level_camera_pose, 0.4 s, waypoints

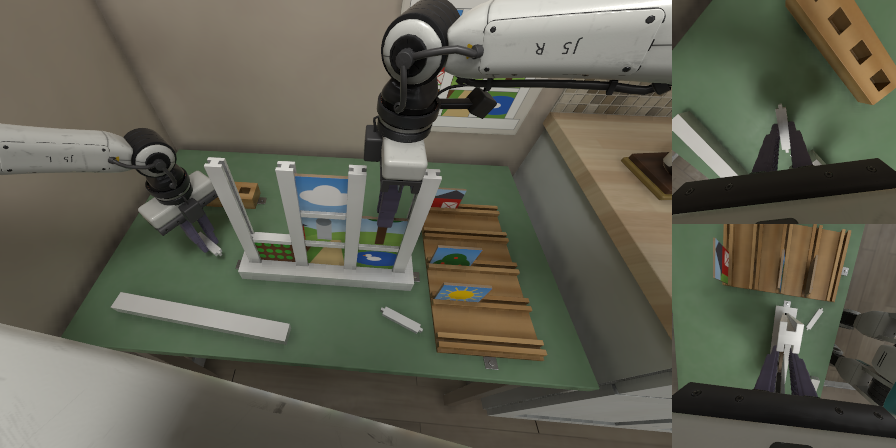R 82 375 304, 0 100 0, -8 0 -100, 19. L -296 557 366, 0 100 0, 62 0 79, 17. Base. Head 13 53. Camera 1340, 0 80 60, 100 0 0
R521594326500600500492500400019 L426639341500600500562500579017 B500500500 E500500

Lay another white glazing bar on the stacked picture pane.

R526574308500600500492500400040 L426602342500600500552501585000 E499500
